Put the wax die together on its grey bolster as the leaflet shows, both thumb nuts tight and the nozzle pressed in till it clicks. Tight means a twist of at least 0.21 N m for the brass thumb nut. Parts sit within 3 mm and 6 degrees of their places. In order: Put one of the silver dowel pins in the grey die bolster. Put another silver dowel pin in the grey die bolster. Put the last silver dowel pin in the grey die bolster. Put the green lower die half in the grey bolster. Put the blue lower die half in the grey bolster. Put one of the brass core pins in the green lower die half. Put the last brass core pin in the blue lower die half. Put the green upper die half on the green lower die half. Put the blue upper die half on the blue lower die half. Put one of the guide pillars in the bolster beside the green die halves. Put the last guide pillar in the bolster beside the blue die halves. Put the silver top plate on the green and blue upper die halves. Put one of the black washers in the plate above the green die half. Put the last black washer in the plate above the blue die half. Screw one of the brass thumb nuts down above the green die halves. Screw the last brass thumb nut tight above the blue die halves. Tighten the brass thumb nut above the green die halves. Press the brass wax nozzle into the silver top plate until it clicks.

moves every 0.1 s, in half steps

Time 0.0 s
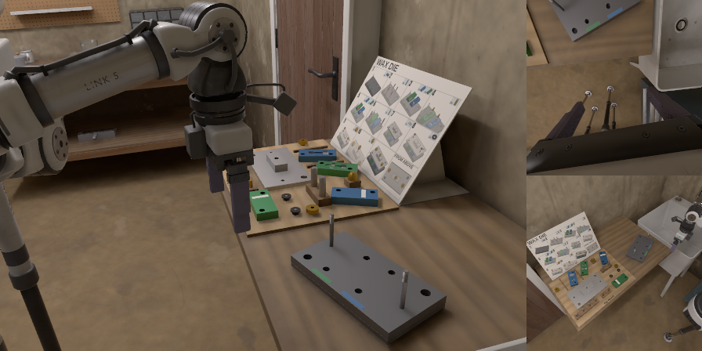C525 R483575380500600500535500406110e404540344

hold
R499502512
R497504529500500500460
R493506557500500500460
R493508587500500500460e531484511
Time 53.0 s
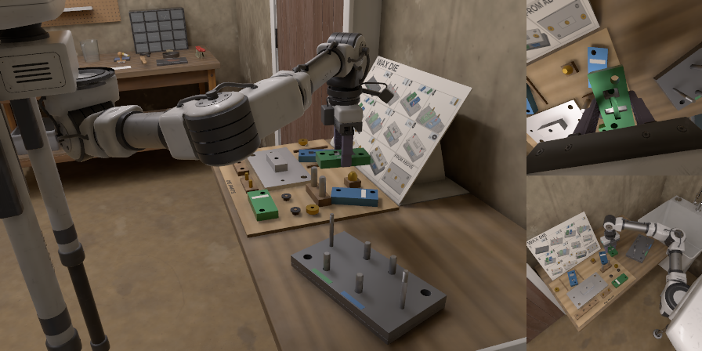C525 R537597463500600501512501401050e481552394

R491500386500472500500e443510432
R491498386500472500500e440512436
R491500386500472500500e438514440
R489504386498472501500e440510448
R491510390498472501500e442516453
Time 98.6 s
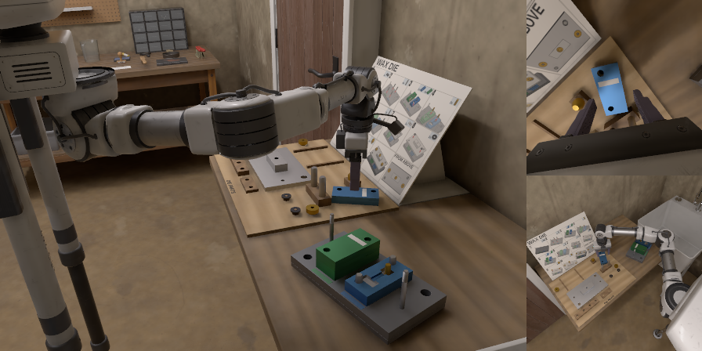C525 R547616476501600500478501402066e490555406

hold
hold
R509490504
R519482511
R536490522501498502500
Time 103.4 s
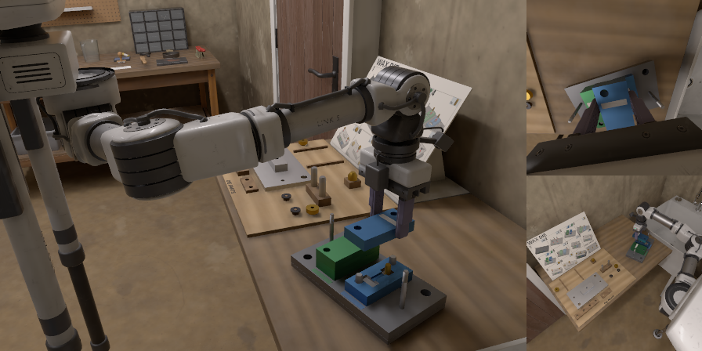C525 R546603403501600501550500413050e462553376

R493538443500484500500
R496532471
R500520491
R499506498498500501500
hold
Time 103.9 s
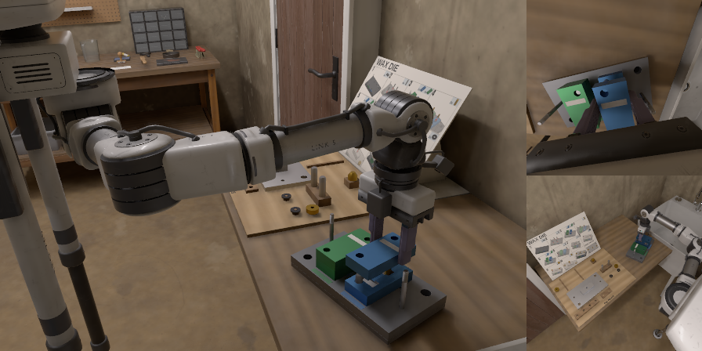C525 R545609397500600500554500416050e459557373

hold
R500514500
R502528499501498502500
R500532500
R501524502
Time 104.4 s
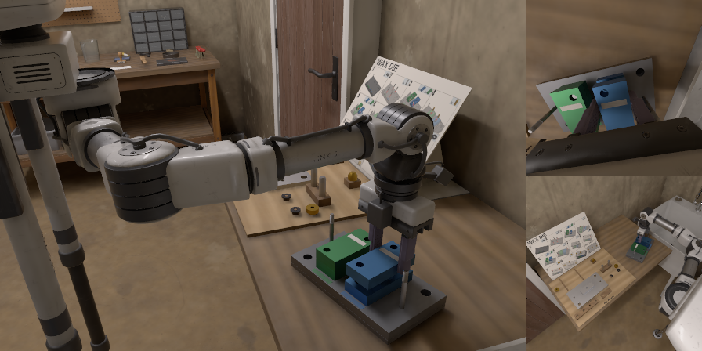C525 R546614397500600501555501416050e459560373

R500520500
R500518500
R500512500
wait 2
R500504500500500500514
R500504500500500500509
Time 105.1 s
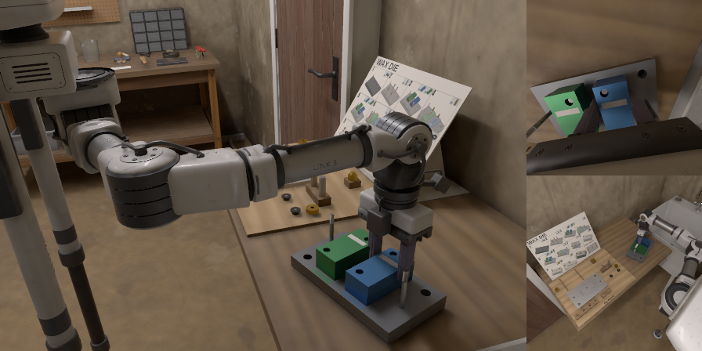C525 R546617397500600501555501416050e459562373

hold
hold
hold
hold
hold
hold
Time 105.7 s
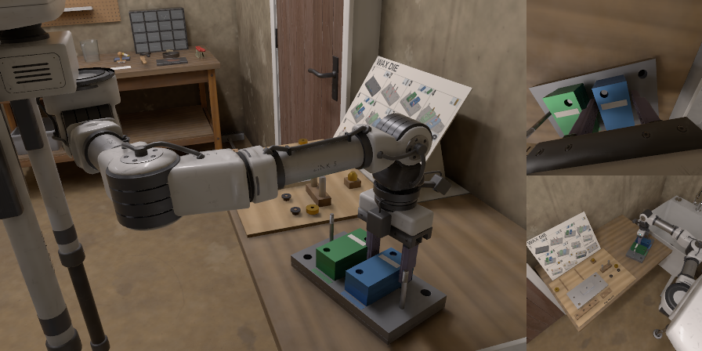C525 R546618397500600501555501416059e459562373

R500494500
R500480500
R499466503e498478501
R498456505e499470503
R494452523500498500500
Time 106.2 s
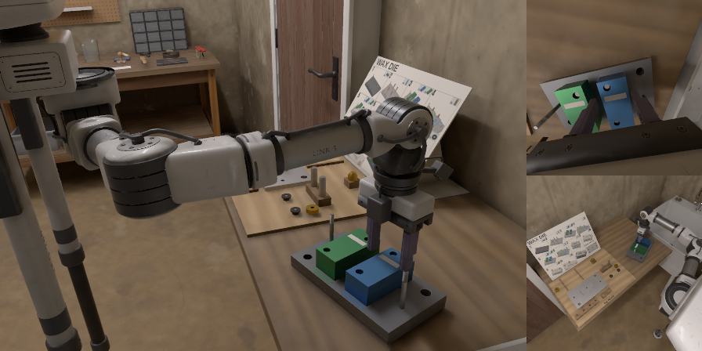C525 R545610398500600501555501416059e459558373

R488456551500496500500
R481466577500492500500
R477478591500490500500e509484509
R474488599500490500500e513486512
R474494603500490500500e523490518
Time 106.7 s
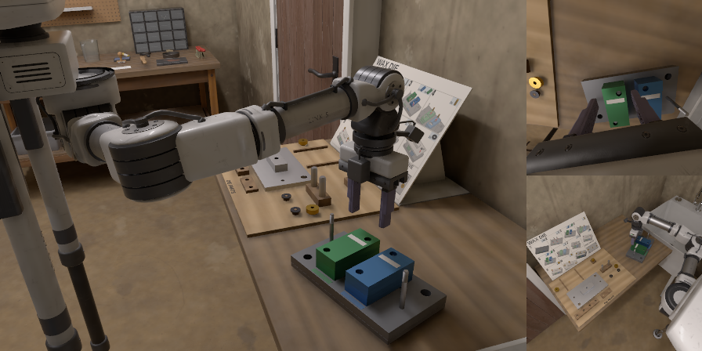C525 R540604419500600500561500421059e462554375

R473498606500490500473e526496520
R473500606501490502500e531496525
R473500606503490501500e536494531
R473500606502490499500
R473500606500490500500
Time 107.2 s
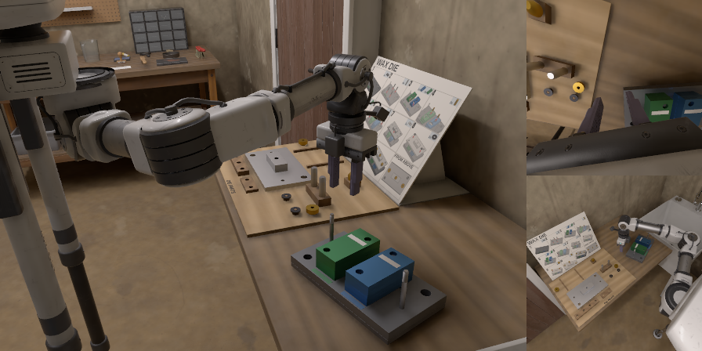C525 R534604447500600501568500427034e470552382

R473500606500490500500e541496542
R474500603500490500500e542490548
R475500600500490500500e540492547
R478500585500492500500e536498544
R483500560502494499500e526502534
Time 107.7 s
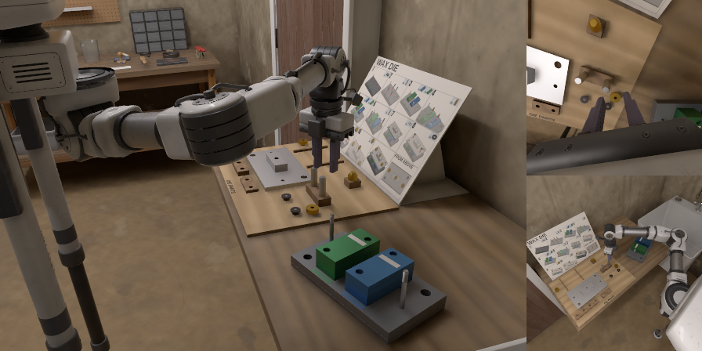C525 R529604471500600500573500432032e481551394

R491500531e514502520
R497500513501498502500e503496505
R499500503e501498502
hold
hold
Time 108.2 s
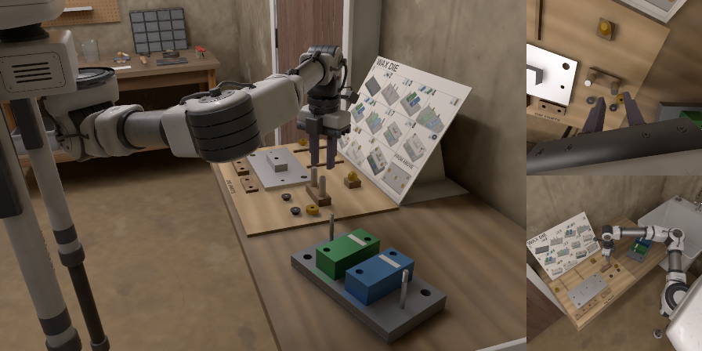C525 R528603474500600501574501433032e483551397

R500524500
R501546502502500499500
R501552502
R500542500
R500536500
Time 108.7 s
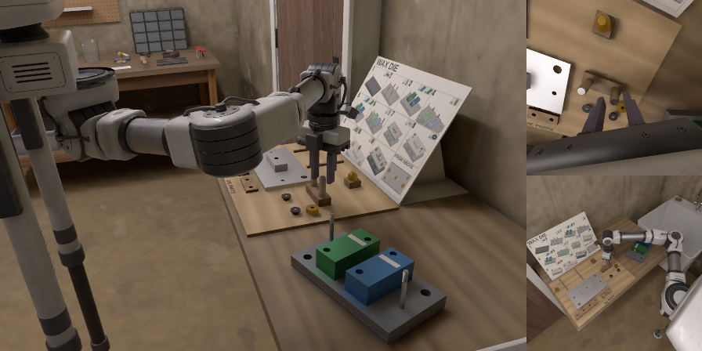C525 R528613474500600501574501433032e483556396

R500532500e500506500
R500520500e501500502
hold
hold
R500502500499500498468
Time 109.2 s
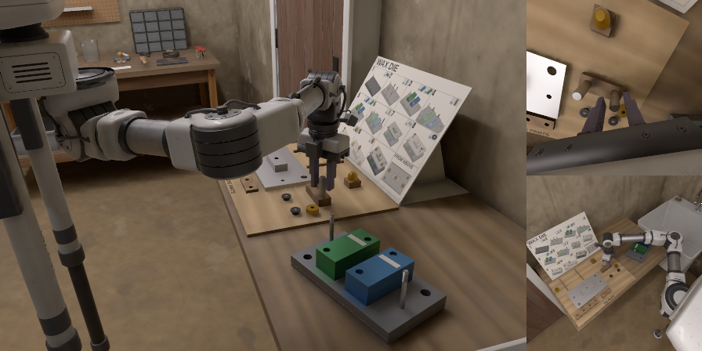C525 R528617474500600501574501433032e483557396

hold
R500500500500500500500
hold
hold
hold
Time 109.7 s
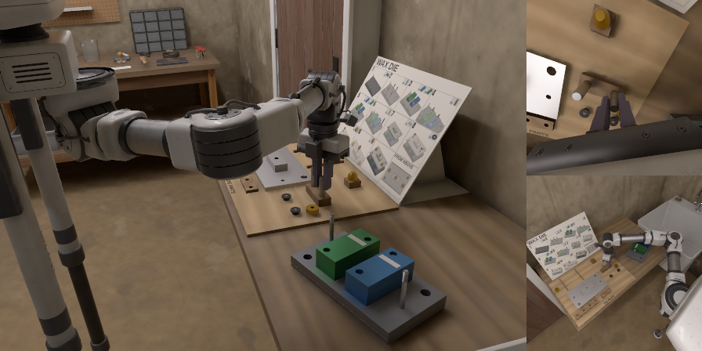C525 R528617474500600501574500433015e483557396

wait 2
R500488500
R500474500
R500460500
R500454496
R496450479500498500500
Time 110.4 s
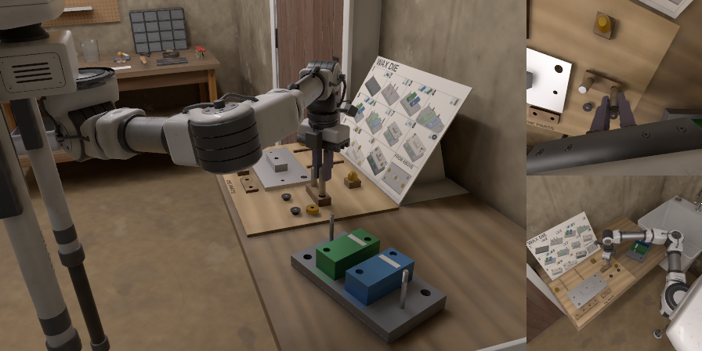C525 R528610474500600501574500433015e483554396

R492452457500494500500
R485464431498490501500e458482452
R482476412498490501500e445488441
R480488403498488501500e438500435
R478492399500488500500e431506434
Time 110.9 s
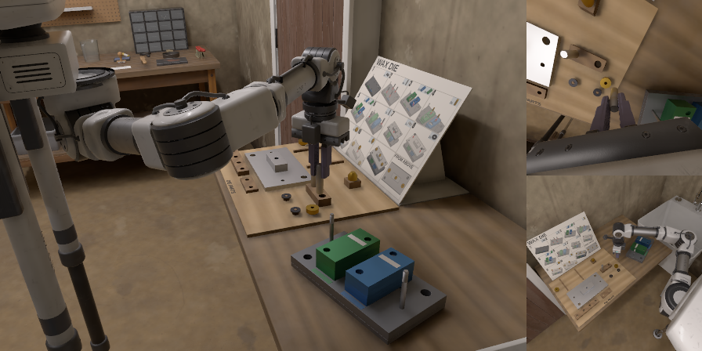C525 R524602456501600500579500439015e471551384

R477498397500486500500e428512438
R476500396498486501500e426512443
R479502396498488501500e424512447
R479504401498488501500e424512453
R479508405500488500500e428516460
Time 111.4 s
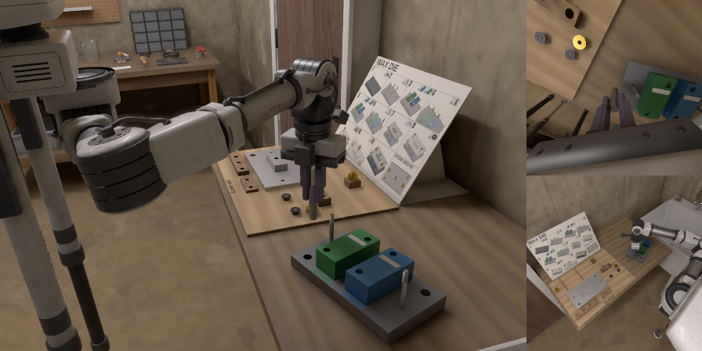C525 R518602432501600500585500448015e452555369

R481512413500488500500e437518469
R487516435498492501500e452516477
R492518462498496501500e474510489
R496512484
hold
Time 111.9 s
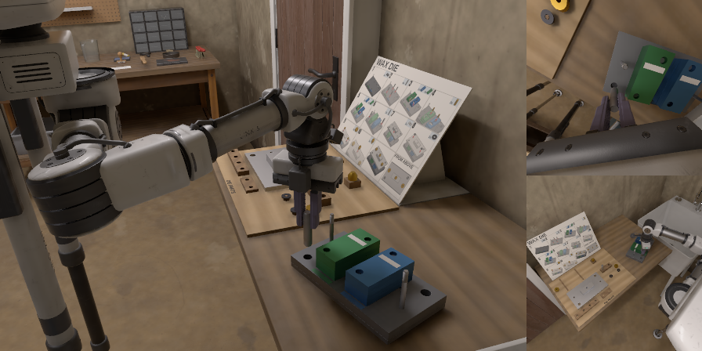C525 R514606416500600500589500455015e441558364

hold
hold
R500520500503500501500
R498540501504498500500
R498542501
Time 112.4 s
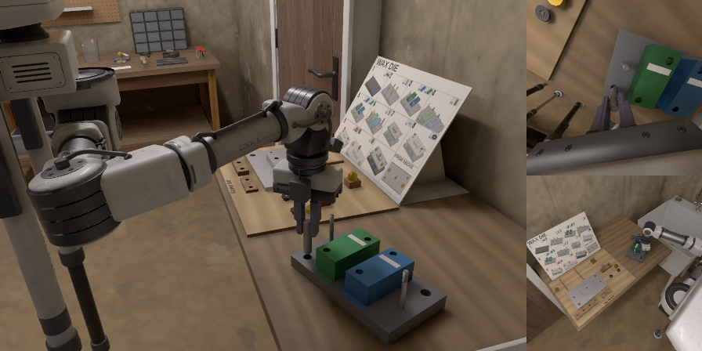C525 R513611416500600502589501455015e440561364

R500532500502500499500
R500526500
R500524500
R500514500
hold
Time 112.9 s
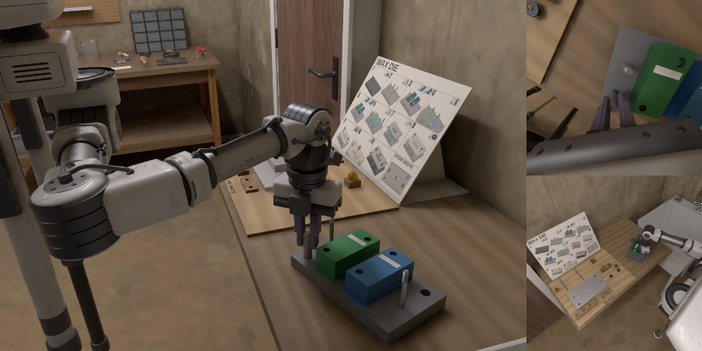C525 R514616416501600502589500455015e440565364

hold
R500502500500500500514
R500502500500500500511
hold
hold
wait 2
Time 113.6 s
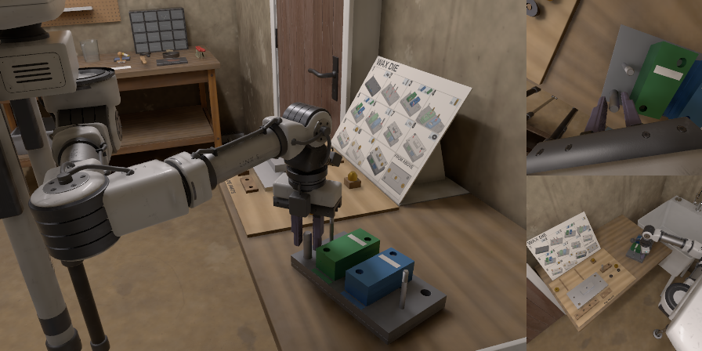C525 R514617416501600502589500455026e440565363

R500492500
R500480500e497482499
R500466500
R500456500
R501452511
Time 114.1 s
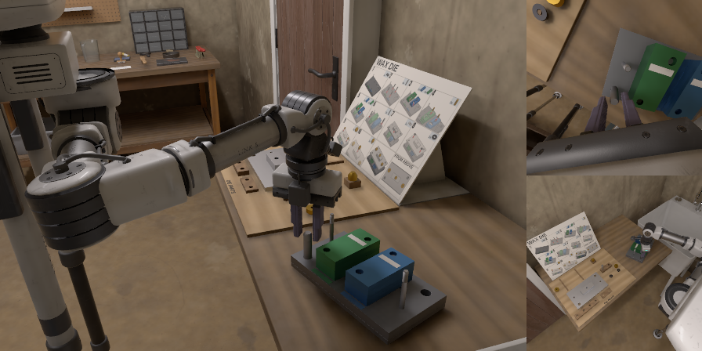C525 R513610416501600502589500455026e440562364

R504450525500498500500
R508456550500494500506
R510468578500492500500e557474527
R512480595498490501500e570474536
R512490604498488501500e575480542
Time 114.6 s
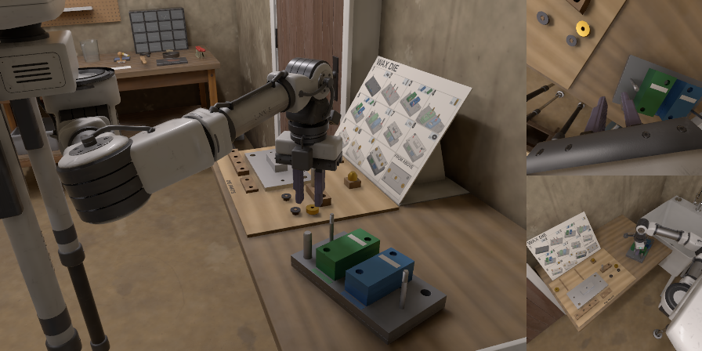C525 R516601431501600502591500460029e451555369

R514496607500488500500e576484549
R515498609500490500500
R513498610500490500500
R513500610500488500500e573490564
R514502607500488500500e569490568
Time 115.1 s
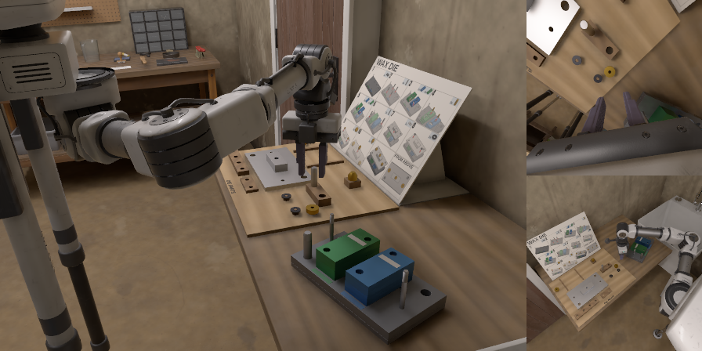C525 R520600459500600501595500469032e471552383

R513504605500490500500e566496572
R512506602500490500500e561498575
R512508597502490499500e553498574
R510512580502490499500
R509514556
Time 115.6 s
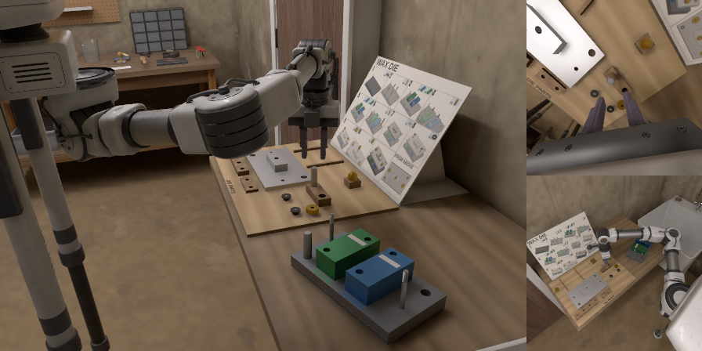C525 R524602484500600501598500478032e487551402

R504514529
R502506513500498500500
hold
hold
hold
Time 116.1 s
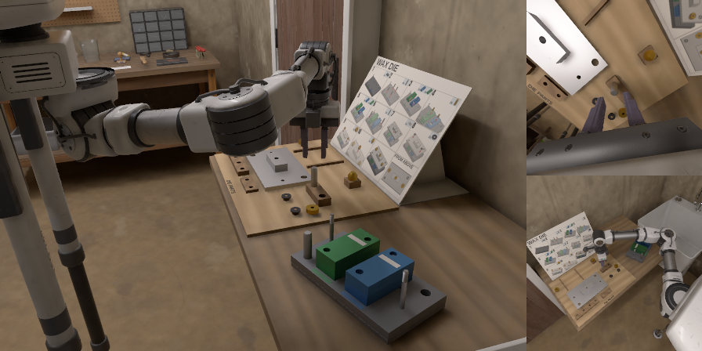C525 R525603488500600501598500480032e489552405

R499524498
R499546498500502500500
R500552500
R500542500e501514497
R500536500
